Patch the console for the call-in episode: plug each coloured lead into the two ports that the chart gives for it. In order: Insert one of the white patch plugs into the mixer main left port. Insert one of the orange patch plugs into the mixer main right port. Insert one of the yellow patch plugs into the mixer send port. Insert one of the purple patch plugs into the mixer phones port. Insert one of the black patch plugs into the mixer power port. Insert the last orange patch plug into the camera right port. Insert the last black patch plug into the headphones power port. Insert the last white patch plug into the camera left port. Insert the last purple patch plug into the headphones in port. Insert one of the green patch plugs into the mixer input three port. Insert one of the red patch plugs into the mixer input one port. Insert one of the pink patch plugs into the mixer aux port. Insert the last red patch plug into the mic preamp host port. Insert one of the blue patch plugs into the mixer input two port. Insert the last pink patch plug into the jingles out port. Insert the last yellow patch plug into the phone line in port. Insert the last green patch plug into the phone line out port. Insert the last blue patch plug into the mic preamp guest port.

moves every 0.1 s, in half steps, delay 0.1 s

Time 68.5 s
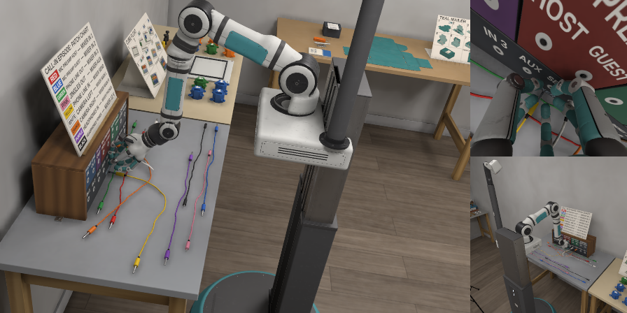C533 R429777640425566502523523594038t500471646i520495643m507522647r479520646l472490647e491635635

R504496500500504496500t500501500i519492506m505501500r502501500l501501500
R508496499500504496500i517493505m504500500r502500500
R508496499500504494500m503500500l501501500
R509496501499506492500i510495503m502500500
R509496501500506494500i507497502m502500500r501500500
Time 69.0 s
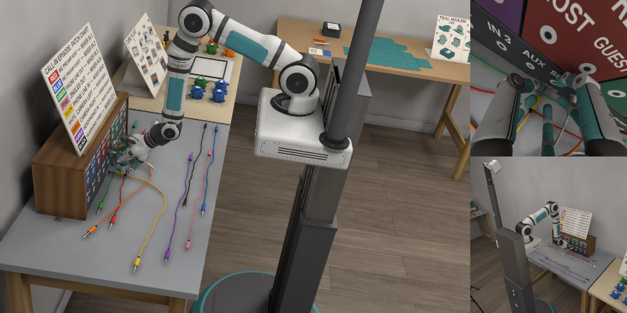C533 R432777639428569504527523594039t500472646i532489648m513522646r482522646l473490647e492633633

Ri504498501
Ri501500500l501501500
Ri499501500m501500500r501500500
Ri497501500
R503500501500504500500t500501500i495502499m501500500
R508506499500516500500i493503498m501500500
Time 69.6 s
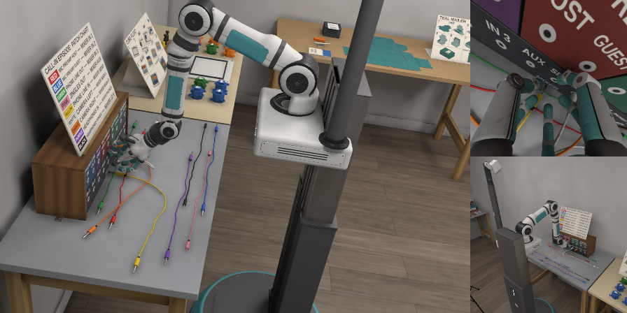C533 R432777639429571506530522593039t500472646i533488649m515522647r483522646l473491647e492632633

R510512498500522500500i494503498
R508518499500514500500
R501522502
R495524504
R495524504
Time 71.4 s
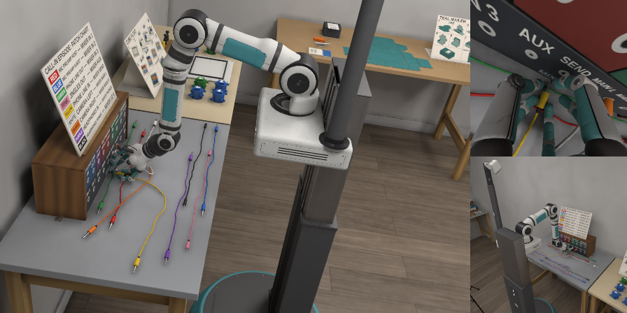C533 R432786639431571514540522589038t500473646i527491647m516522646r484522647l474491647e488641629

R501506502l497500500
R505506502r498501500
R509504501
R511504500m501500500
R511504500r497502501l495501502
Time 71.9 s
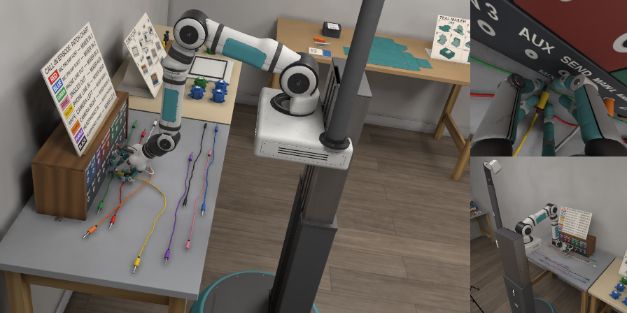C533 R433787639431571514540522589038t500473646i527491647m516523646r485521646l476491645e488641629

Rm500501500
hold
Rm499501500r496503501l493501502
Rt500502500i496501499m498499500r499499501l499501501
Rt500506500i493502500m496496500r502496501l503502501
R509504501t500509500i490503500m494493500r504493501l507503501
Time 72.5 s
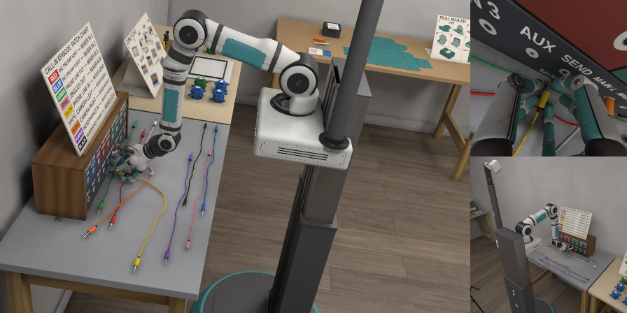C533 R433787639430570514540522589037t500474646i526492647m517521646r486521646l477491646e488641629

Rt500511500i489504500m492492500r505491500l509505500
Rt500505500i497501499m496496499r501495499l503504499
Rt500508496i487504493m492490494r506488493l512507493
Rt500516491i477507485m486481486r513478485l523511485
Rt500522485i469510477m482475478r518471476l532514476
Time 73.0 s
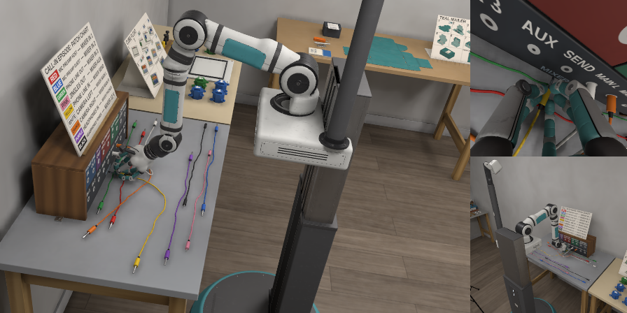C533 R434787639431571514540522589013t500486645i512496644m508511644r493515645l485492645e488642629

Rt500518488i476508481m486480482r515473478l527514478
Rt500516489l526514479
Ri478508483m488483484
hold
Rt500495504i506498505m506508505r493501502l494503502
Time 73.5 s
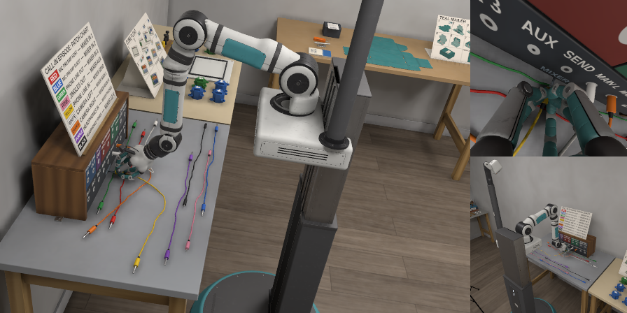C533 R434787639431571514540522589005t500491643i507497642m504506641r496514644l490492644e488642629

Rt500496502i503499502m503503503r497496500l500505500
Rt500506497i491504494m496493496r505485492l512509492
Rt500517488i477508482m487481484r514474480l527513480
Rt500519487i474509479m484478480r516472477l529514476
Ri476508481m487481482r514473478l527514478
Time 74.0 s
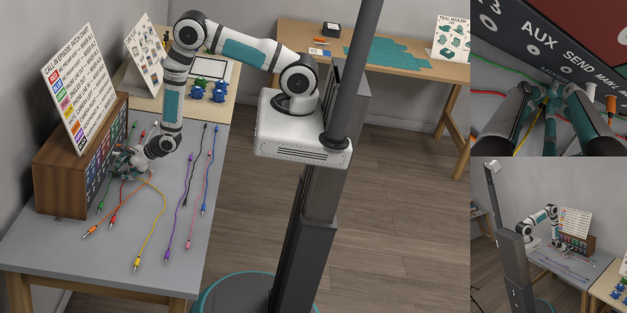C533 R434787639431571514540522589005t500490643i508497642m504506642r496514645l489492645e488642629

Rt500516489i478508482m487482483l526514478
hold
Rt500496503i505499504m506507505r494500502l496503502
Rt500499501i499501500m501500501r499492498l504506498
Rt500508495i487505492m494490493r507482489l516510489
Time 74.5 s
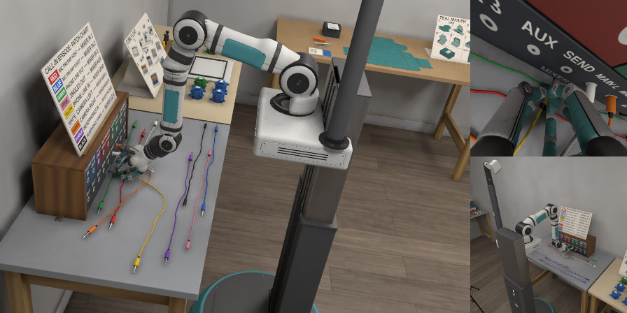C533 R434787639431571514540522589010t500488645i510497645m506509644r494515647l487492646e488642629

Rt500518488i476508481m486479482r515473479l527513479
Rt500516490i479507484m488482485r513475481l525513481
Rt500513492i481507486m490485488r511477483l522512483
Rt500512492i483506487m491487489r510478484l520512484
Rt500495503i505499503m506506505r495498501l497503501
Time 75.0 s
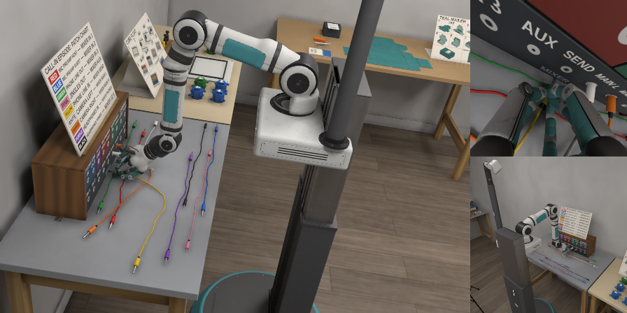C533 R434787639431571514540522589005t500490644i508497643m503506642r496514646l489492645e488642629

Rt500498501i501500501m503503503r498495499l501505499
R503500501t500504498i493503496m498496498r503487494l510507494
R504502500t500512493i483506489m491487490r510480487l519510487
R506502500r510481487
R506502500t500509495i487505491m494490492r508483489l516510489
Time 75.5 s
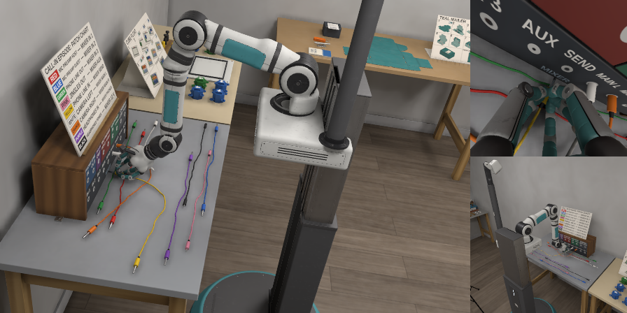C533 R434788639430571514540522589005t500490644i508497644m503506643r495514646l489492646e488642629

R506502500t500507496i488504493m496492495r507484491l514509491
Ri489504493m496493495r506485491l513509491
Rt500506497i490504494m497494496r505485492l512508492
R503498501t500497502i504499502m505505504r498497500l498503501
R503496501m504505504r497496500
R503496501i504500501
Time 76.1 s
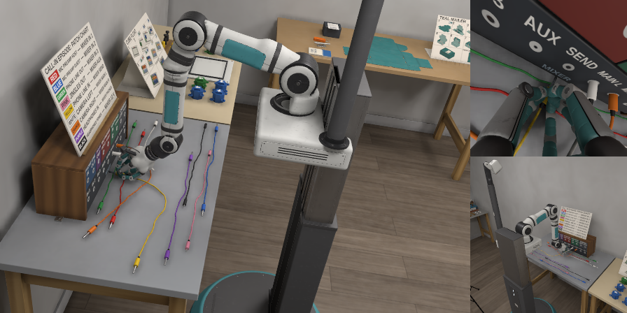C533 R435788639430571514540522589008t500488646i511496646m504507644r495515647l488492647e488642629

R503496501m501503502r497494499l500505499
R503492501r497493499
R504488500r497492499l501506499
R506482500i499500500r498492498l502507498
R509476501r499492497l503508498
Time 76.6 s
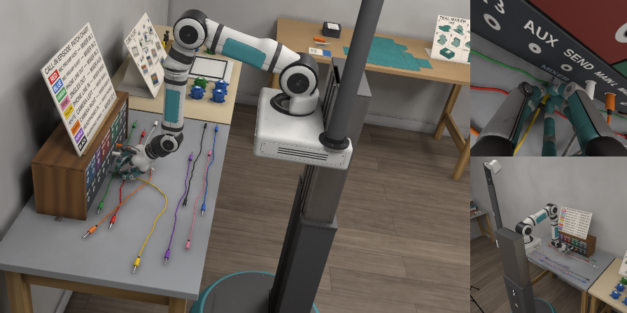C533 R435786639431571514540522589012t500487647i513496646m507511646r491514648l485492648e489640629

R511470500r500491497l504509497
R513466501m501500500l505509497
R513470500r500490496l505510496
Rl506510496
Rr500489495l506511495
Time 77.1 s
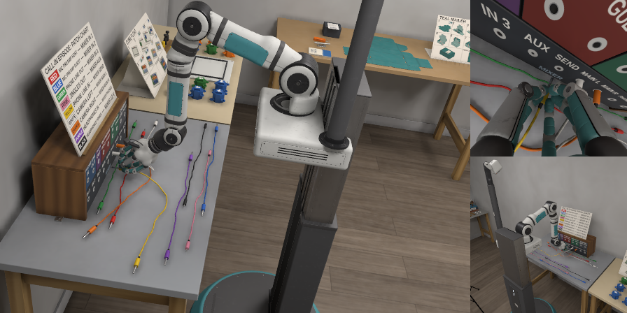C533 R438779639431571514540522589012t500487647i513496646m507511646r492514648l485492648e491633629

Rl507511495
Rr499488495l507512495
R504498500r499487494
R511500494l507513494
R518502485500502500500r499486494l508514494
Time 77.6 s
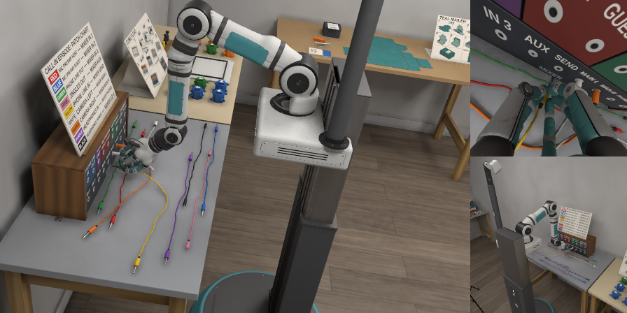C533 R438779639431571514540522589012t500487647i513496646m508511647r492514648l486493648e491633629

R529506474500504500500l508514493
R535510468r499485493l508515493
R534518470500502500500r499484493
R528524477500502500500l509516493
R517526487r499483493l509516492
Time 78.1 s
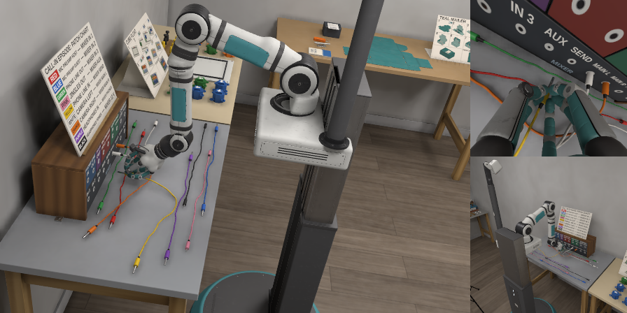C533 R445782632431571515542522588012t500487647i513496646m508511647r493514648l486493648e489636623

R507522495r499482492l509517492
R503512501
Rr499481492l510518491
R503498501
Rr498480491l510519490
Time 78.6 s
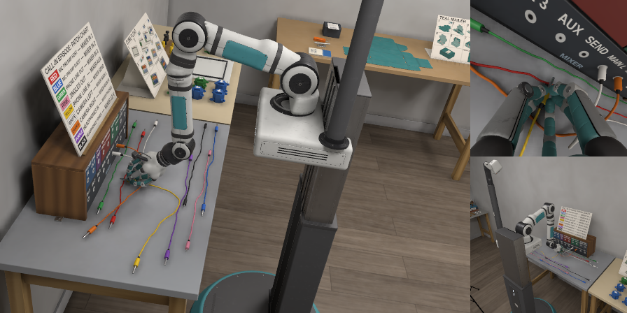C533 R446787630431571515542522588012t500487647i513496646m508511647r493514648l486493648e488640621

Rt500498500i502499500m501502500r497481491l508519490
R501498502t500494500i505498500m503505500r494484491l504518490
Rt500491500i508497500m505507500r491488491l499517491
R501496502t500489500i511496500m507509500r488491491l495516491
R501496502t500491500i510497500m506508500r487493492l494514492
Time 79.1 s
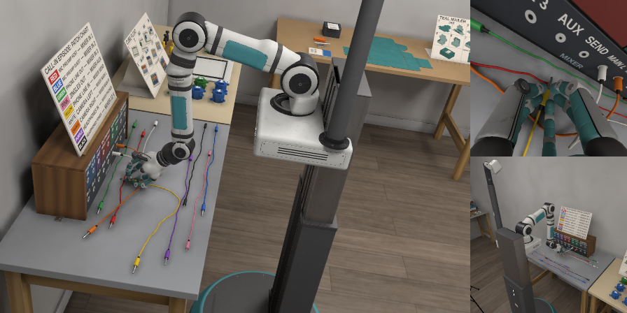C533 R446786630431571515542522588024t500478646i519494646m512517646r490515644l478496646e488640621

R499498503t500494500r486494495l498511493
Rr486498499l501510493
R501502502r487499502l503509495
R501504502r487500504l505508496
R501504502r487501505l506506497
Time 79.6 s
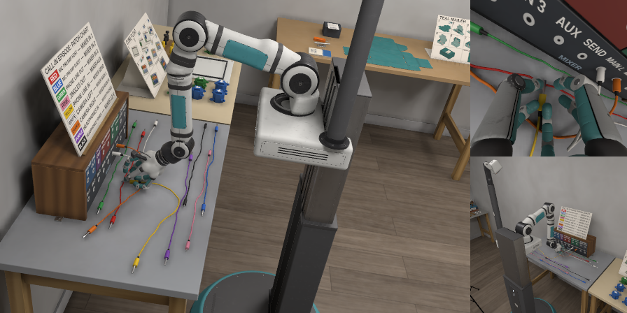C533 R445786630431571515542522588034t500473646i526492646m516522646r486515639l470500643e488640621

Rr487503506l506506498
R499506503r486504507l507504499
Rr486505507l508503499
Rr485506507l508502499
Rr484507507l508502499
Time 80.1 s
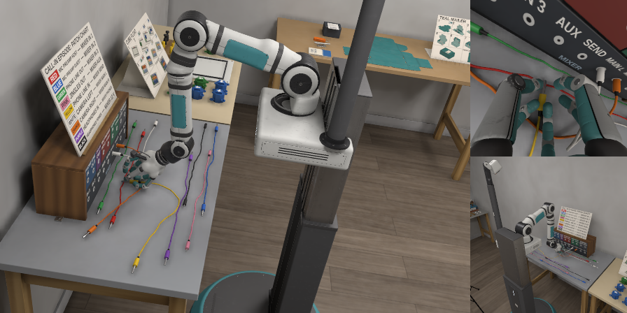C533 R445786631431571515542522588035t500473646i526492646m516522646r486518644l472499645e488640621

Rr484507506l507501499
Rr484506505l506500500
Rl504499500
Rl502498500
Rr489502502l501497500
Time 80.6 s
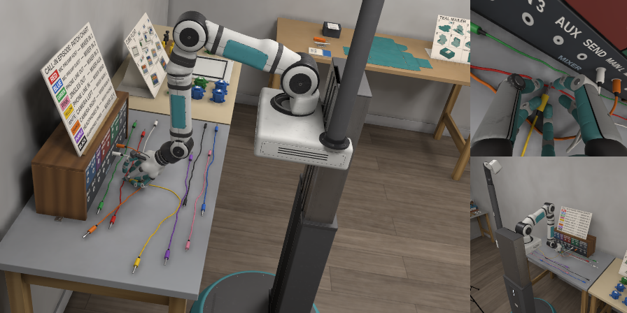C533 R445786631431571516542521588040t500473646i526492646m516522646r481523648l478497645e488640621

Rl500496501
Rr490502502l498496501
Rl496497501
Rr491502501
hold
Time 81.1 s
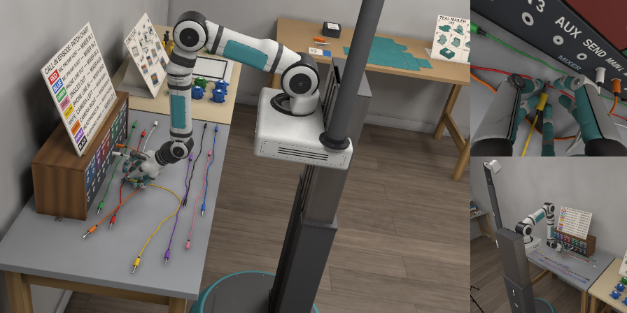C533 R445786631431571516542521588040t500473646i526492646m516522646r481523648l476492646e488640621

Rr492502501l498500500
hold
Rr493501501
hold
R506498500498496501500r494501501
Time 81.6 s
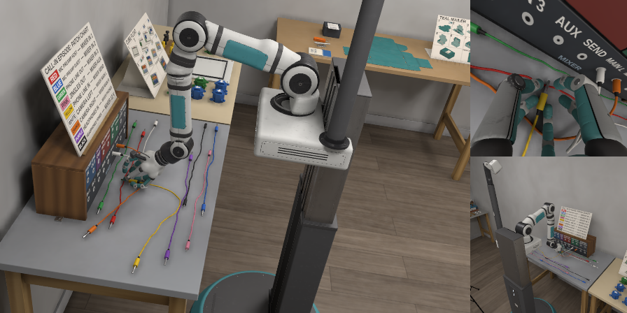C533 R445786631431571516542521588040t500473646i526492646m516522646r482523647l474492646e488640621

R509490501498492501500r494501502
R510492503498488501500
R508496504500488500500r498501501
R505504502r502499499
R503510501r503499499
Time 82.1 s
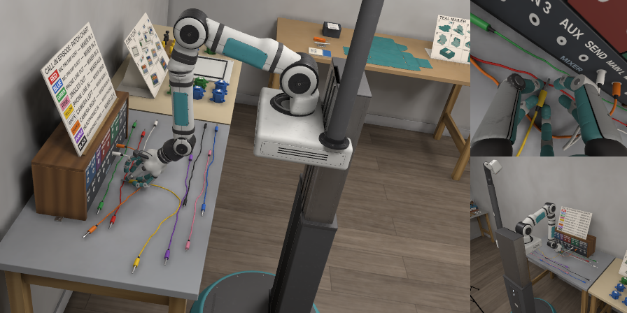C533 R446785631430571510535521591042t500473646i526492646m516522646r477523648l474492646e488639624

Rr503499499
Rr503501500
hold
Rr502502500l499500501
R501502502t500501500m500499500r502500500l500500501
R503504501t500505500i496501500m498496500r503496500l503501501
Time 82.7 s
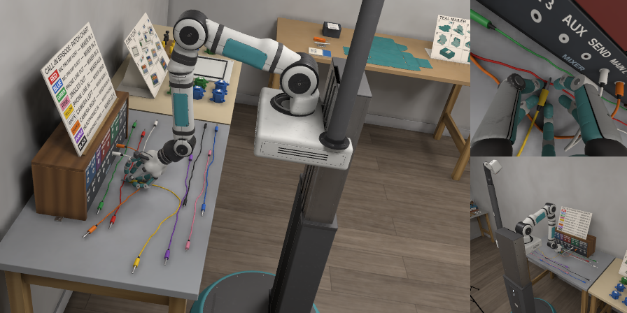C533 R447787631431571510535522591039t500473646i526492646m516522646r484523647l475491646e488640625

R503506501t500508500i493502500m496494500r505493500l506502500
R503506501t500510500i490503500m494492500r506491500l509504500
R503506501t500511500i489504500m493491500r507490500l510505500
R504506500t500504500i493502500m496495500r502496499l500502500
R504504500t500506497i491503496m494492495r506489494l509506495
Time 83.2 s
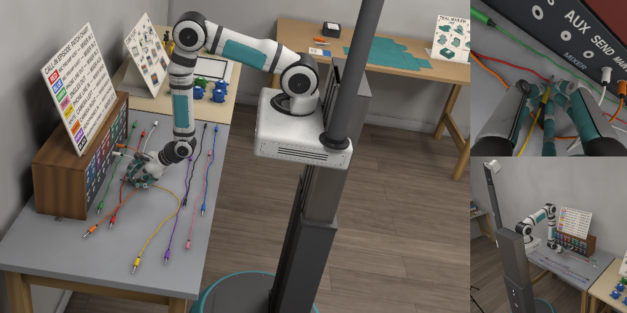C533 R447788631430571510535522591016t500485647i515495647m509513647r492516648l485491647e488642625

R504502500t500514492i481506488m488483488r512479486l520511487
R504502500t500522487i473509479m483476479r518471477l529515479
Rt500521486i474509479m484478479r517470475l529516477
R503498501i476508480m486481481r515471476
hold
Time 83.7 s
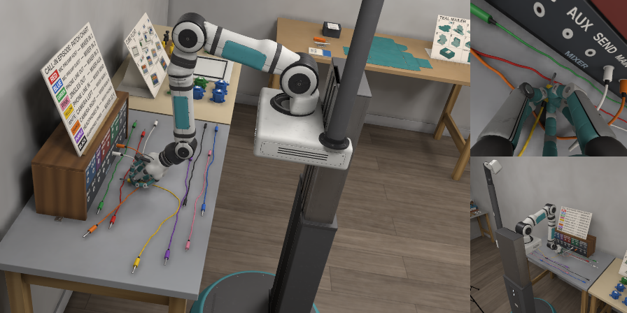C533 R448789630430571510535522591004t500491644i508497643m504506642r496513646l490491645e488642625

hold
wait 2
R503496501
hold
R501494502
R501492502
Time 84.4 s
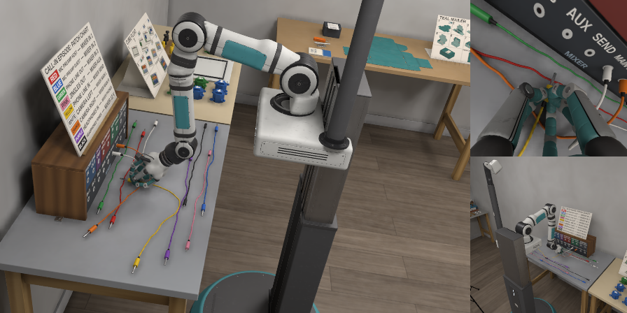C533 R448788630430571510535522591004t500492644i508497643m504506642r496514645l490492645e488642625

R503488501
R503484501
R503478501
R503472501
R501468502
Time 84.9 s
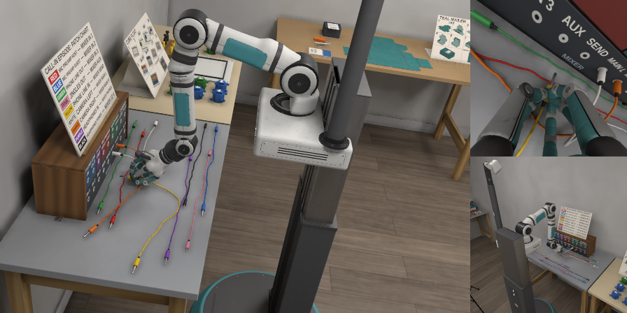C533 R448784630430571510535522591004t500492644i508497643m504506642r497514645l490492645e489637625

R501470502
R503478501
hold
hold
hold
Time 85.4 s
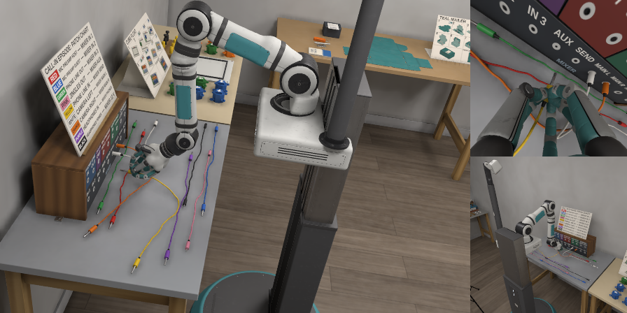C533 R448779631430571510535522591003t500492643i508497643m504506642r497514645l490492645e490633625

R495496510
R490492519
R484486527
R480484531
R473486529499500503500
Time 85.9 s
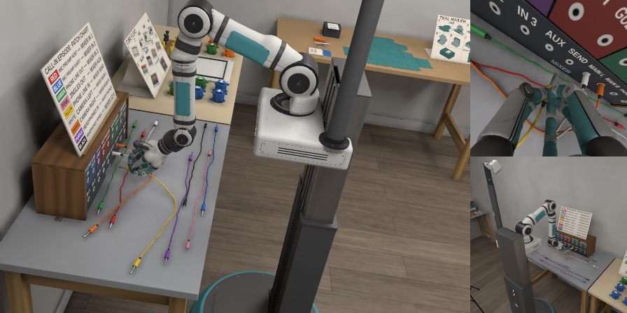C533 R445777634430571510535521591003t500492643i508497643m504506642r497514645l490492645e491632627

R471492526
R474498516
R479500508
R491500503500502500500
hold
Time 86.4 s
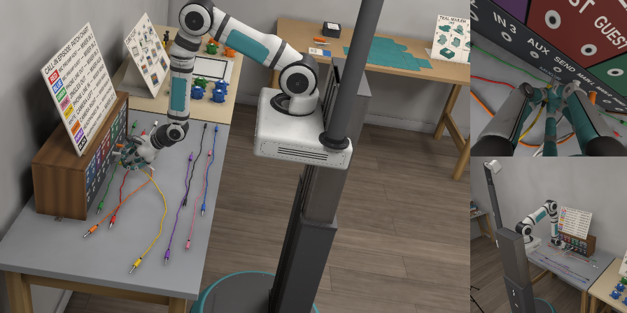C533 R438777639430570510535522591003t500492644i508497643m504506642r496514645l490492645e492631631

hold
R496500501501502497500
R490502502500506496500
R488500502
R490498502
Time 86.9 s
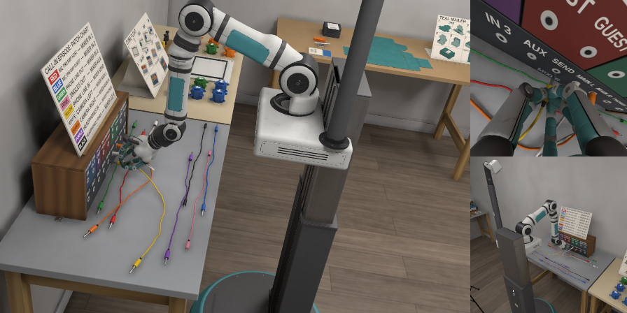C533 R437777639431572512538521590003t500492644i508497643m504506642r496513645l490492645e492631630

R493498503
R494498502
R494498502
R494498502
R498498501
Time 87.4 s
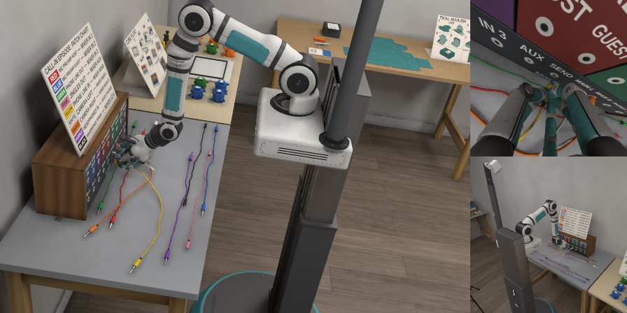C533 R434777639432572512538521590004t500492644i508497643m504506642r496513645l490491645e492631630

hold
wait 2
R496498501
R490498502
R486498503
R482496503t500517488
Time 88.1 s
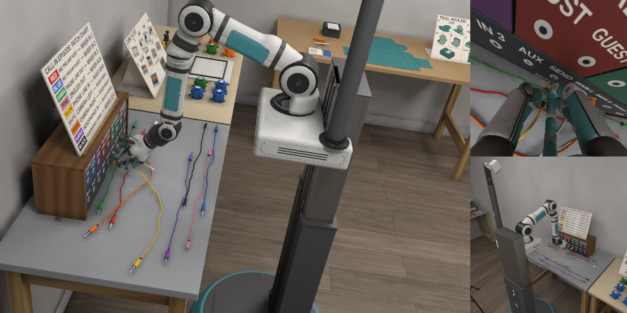C533 R433777639432572512539521590003t500492643i508497643m504506642r496513646l489491645e491631630

R478498504
R475498503
R478498504
R474498503
R472498504
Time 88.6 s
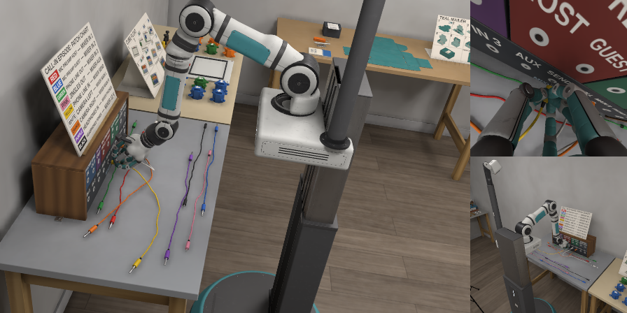C533 R431777640432573512539521590003t500492643i508497643m503506642r496513646l489491645e491632629

R472500504500500504500
R476500505
R480500503
hold
hold
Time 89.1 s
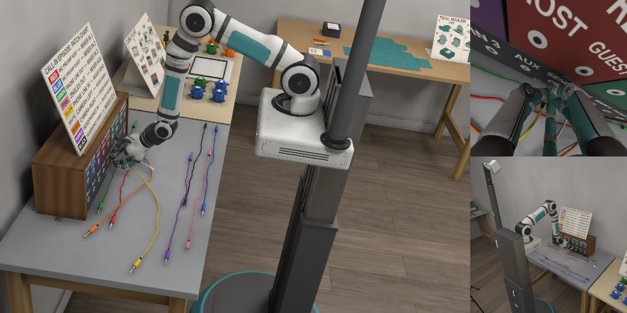C533 R430777640432573512539521590003t500492643i508498643m503506642r496513646l489492645e491632629

R490498502t500514490i480506484m489483484r514475479l524513480
R498498501t500501497i494502494m498495495r505488490l510507491
R498500501t500486502i511496502m508510503r493503499l492501500
R499500503t500485503i517494504m512516505r489509501l485499502
R503498501t500484503r489510502l484499503
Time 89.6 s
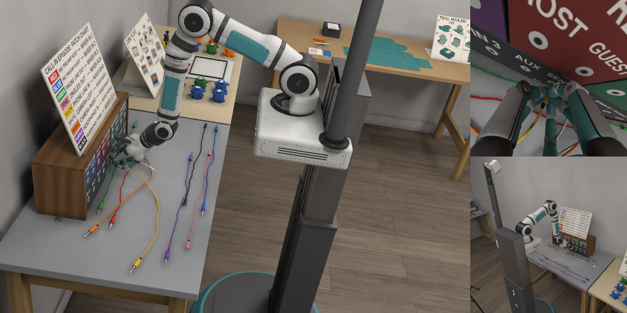C533 R430777639431572512538522590012t500486644i512495643m506509642r495516644l487491644e491632629

R507500502t500490502r488509503l484500503
R507498502501496502500t500495501i506499501r494503501l493500501
R507498502i505499501r498499500l499501500
R508498499500494500500l503500500
R508498499500492500500i501500501
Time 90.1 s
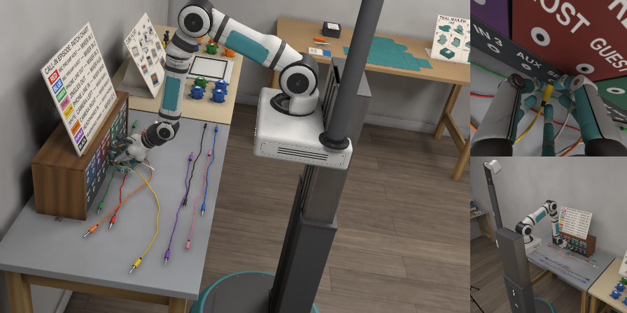C533 R431777639431571510536521591039t500472647i527491647m516522647r483523647l472491647e491632630

R507498502501490502500i499500500l502500500
R505498502499490503500i499500500
R505498502
hold
hold
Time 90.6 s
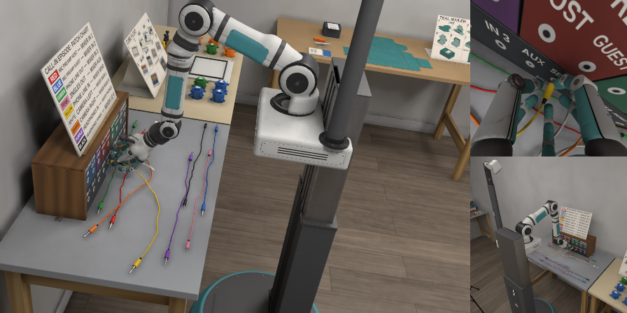C533 R432777639429571506530522593039t500472647i526491647m516522647r483523647l474491647e492632633

hold
R509500501t500504500i496501500m498497500r502497500l504502500
R515500499t500508500i493503500m495494500r504495500l507503500
R513498500t500510500i490503500m494491500r506492500l510504500
Rt500511500i489504500m493490500r507491500l511504500
Rt500506499m496495499r507490499l506502499
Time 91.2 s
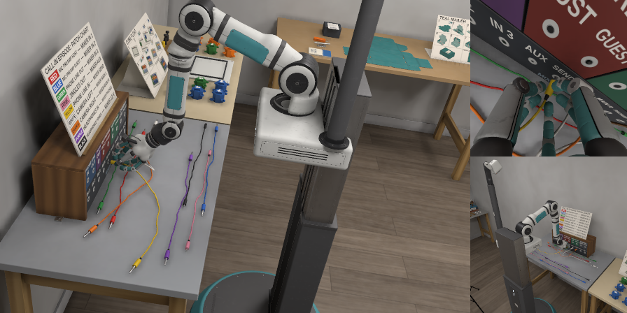C533 R434777639430571506530522593021t500482647i518494647m511515648r488516647l482495647e492632633

Rt500506499i494502499m496495499r503495499l507502499
Rt500501500i497501499m498498499r501499499l503501499
R498498501t500506497i491503495m494491495r505493495l511504495
R494498502t500514492i480506487m488483487r512483487l521507486
R490498502t500520486i472509478m483476478r517475478l530510477
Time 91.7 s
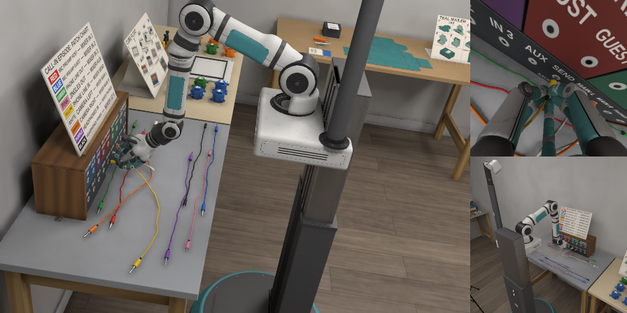C533 R434777639430571506530522593009t500488645i511496646m506509646r492512646l487495647e492632633

R484498502t500518488r517476479
R478498504t500516489i475508480m486479481r516477480l527511479
R474498503t500511493i480506486m489482486r511482486l521511484
R470498505t500507496i485504490m492487490r508486490l516509489
R475500503501500502500t500503499i491502495m496492495r505491495l511507493
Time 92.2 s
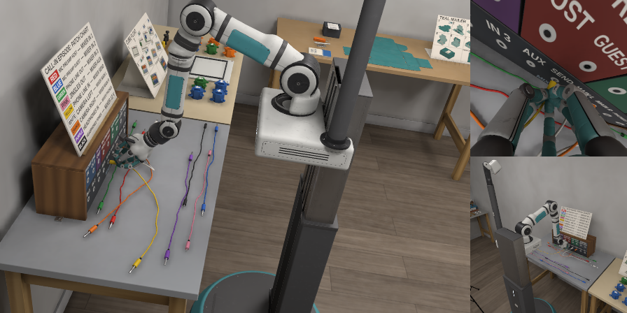C533 R432777639430571506530522593001t500493643i509498644m503508644r495510644l490494645e492632633

R484498502t500499501i496500498m500496498r501496498l505505497
hold
Rr502495497l507505496
hold
Rm498496498
Rm498496498
R493500503t500496501i499499499m501500500r500498499l502503498
R496500501t500488502i508497501m507508502r495505501l493500500
Rt500485501i514495501m511514502r492510501l487498500
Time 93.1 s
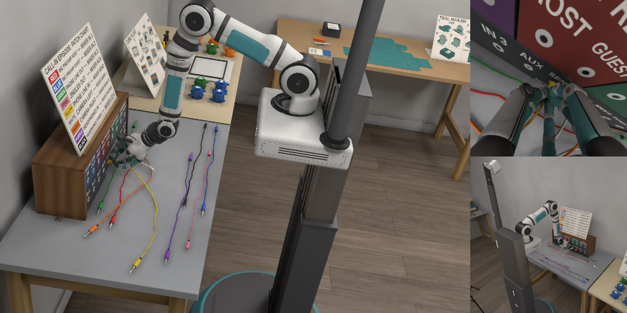C533 R430777639430571506530522593005t500491644i511497645m505508645r493512645l487494646e492632633

R498500501t500485502i514496501r491510502l486497501
R504500500m507509501r492509501l487497501
Ri508497502r497504501l495498501
R504498500i507497502r499501500l499500500
R504498500i507497502
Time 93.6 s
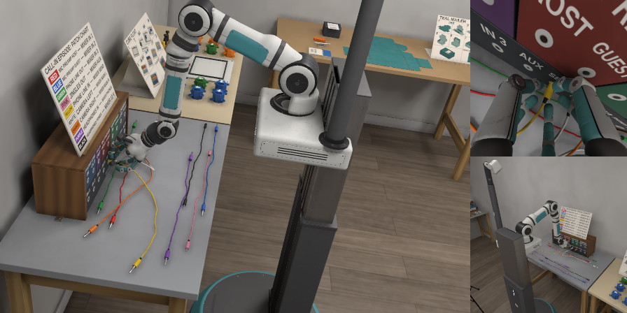C533 R430777639430571506530522593039t500473647i523493646m516522647r483523647l472491647e492632633

R507498502
R509498501i506498501
R509498501
R509498501i501500500
Ri498501500
